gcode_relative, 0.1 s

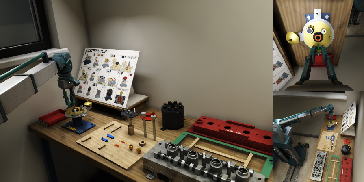R 416 -703 141, 0 0 -100, -1 100 0, 19. Base. Camera -609 -66 587, 62 -71 -34, -77 -63 -8

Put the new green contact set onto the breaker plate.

G91 G1 X0.0 Y0.0 Z-1.1 A0.0 B0.0 C0.0 S9.9
